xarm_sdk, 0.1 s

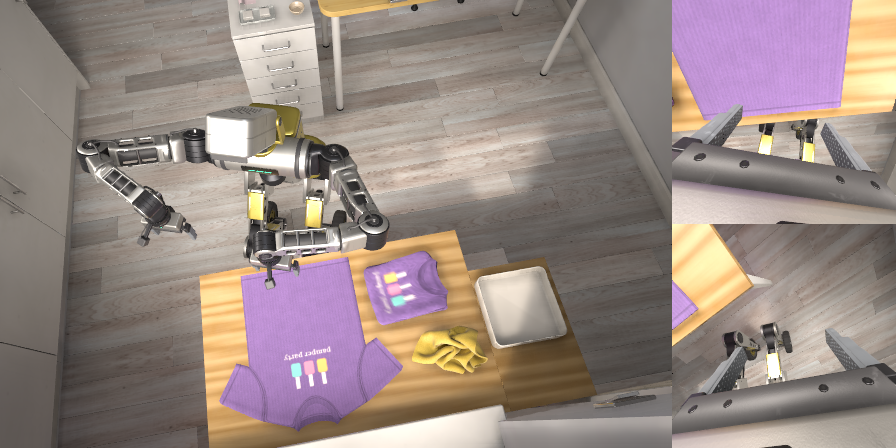R 324 -242 151, 0 0 -100, 0 -100 0, 110. L 391 101 148, 0 0 -100, 0 -100 0, 110. Base. Camera 780 399 1459, -39 -10 -91, -16 99 -4
right.set_servo_cartesian([323.5, -241.8, 151.3, -180.0, 0.1, 0.0])
right.set_gripper_position(850)
left.set_servo_cartesian([390.8, 101.1, 148.0, 179.9, 0.0, 0.0])
left.set_gripper_position(850)
base.move(0.0, 0.0, 0.0)

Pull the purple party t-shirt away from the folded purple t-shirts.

right.set_servo_cartesian([323.5, -241.4, 151.4, -180.0, 0.0, 0.0])
left.set_servo_cartesian([390.8, 101.5, 147.9, 180.0, 0.0, 0.0])
base.move(7.3, 0.7, 6.0)
